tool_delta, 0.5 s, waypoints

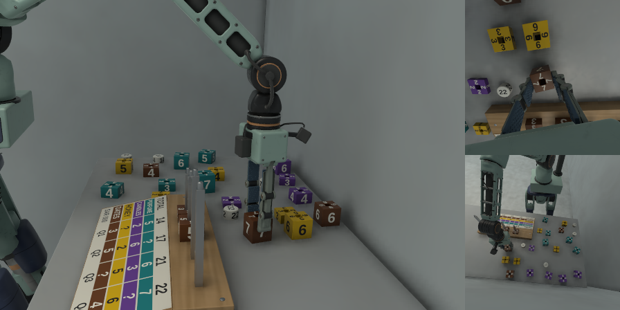R 64 347 788, 0 100 0, 38 0 -92, 43. Base. Camera 1197, 1 27 96, 100 -4 0

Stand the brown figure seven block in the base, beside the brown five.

R500500495500500500489 B500500500
